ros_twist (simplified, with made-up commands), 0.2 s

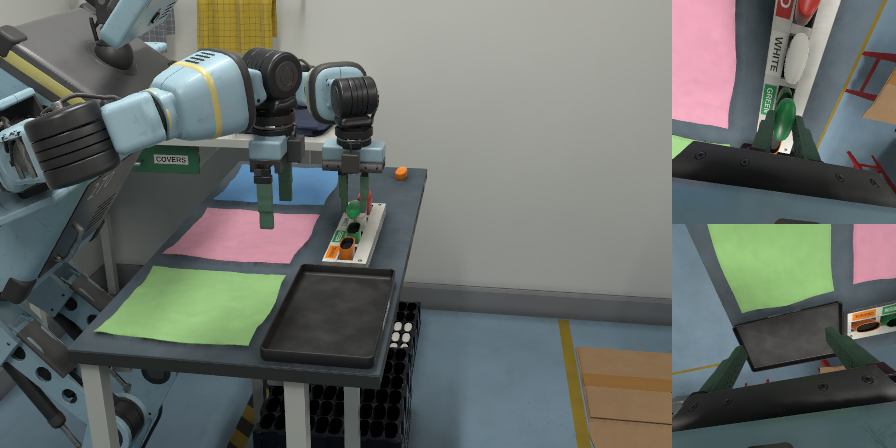R 505 -250 188, 0 0 -100, 0 100 0, 110. L 583 25 90, -1 0 -100, 100 -1 -1, 25. Base. Camera 811 -1400 642, -17 91 -38, 98 18 -2

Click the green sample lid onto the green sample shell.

right_twist: {linear: {x: 0.000, y: 0.000, z: 0.000}, angular: {x: 0.00, y: 0.00, z: 0.00}}
right_gripper: {position: 0.110}
left_twist: {linear: {x: 0.000, y: -0.006, z: -0.025}, angular: {x: 0.04, y: 0.00, z: 0.00}}
left_gripper: {position: 0.020}
cmd_vel: {linear: {x: 0.000, y: 0.000}, angular: {z: 0.00}}
